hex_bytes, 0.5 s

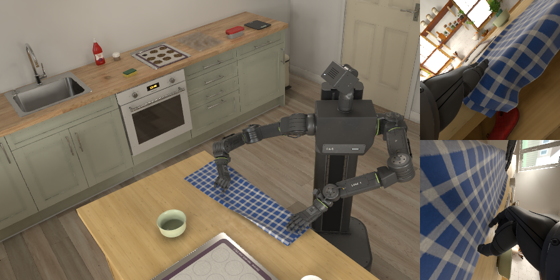R -86 1284 1477, -52 77 -38, 58 0 -81, 28, tips 13 11 105, 12 67 106, 5 37 63, -8 33 55, -18 33 50. L 264 1341 1248, -26 96 -14, 84 30 45, 25, tips 47 -87 62, 23 -121 81, 4 -129 85, -15 -122 82, -34 -103 72. Camera 2217, -6 56 83, 99 10 0

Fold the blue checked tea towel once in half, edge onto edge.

803803807800800800A5A8008008008008008008008008008008008008008008008008037FC800800800BAF8008008008008008008027F780E800800800800800800
